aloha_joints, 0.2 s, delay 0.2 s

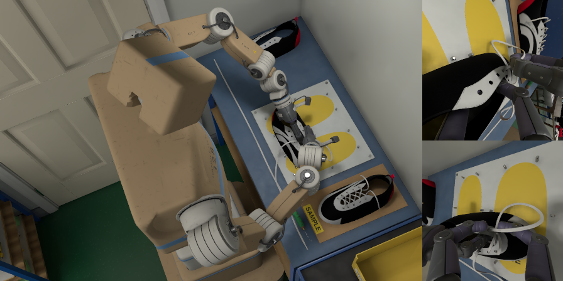R joints 21 -7 -24 71 -33 -53 152, 452 23 64, 36 49 -80, 5 -86 -50, 16, tips 0 -17 130, 0 16 131. L joints 63 22 -115 68 -10 14 -139, 418 51 40, 12 -71 -70, -19 -71 68, 0, tips 0 3 147, 0 -8 148. Torso joints 620. Base. Camera 51 -580 1660, 5 43 -90, 92 -37 -12
[1.100, 0.378, -2.014, 1.186, -0.167, 0.243, -2.431, 0.00, 0.000, 0.003, 0.147, 0.000, -0.008, 0.148, 0.364, -0.114, -0.426, 1.234, -0.576, -0.926, 2.657, 0.13, 0.000, -0.017, 0.130, 0.000, 0.016, 0.131, 0.620, 0.000, 0.000, 0.000]

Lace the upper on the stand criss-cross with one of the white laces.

[1.101, 0.377, -2.015, 1.185, -0.167, 0.243, -2.431, 0.00, 0.000, -0.009, 0.141, 0.000, 0.009, 0.139, 0.214, 0.027, -0.424, 1.546, -0.613, -0.852, 2.472, 0.27, 0.000, -0.025, 0.131, 0.000, 0.025, 0.131, 0.620, 0.000, 0.000, 0.000]
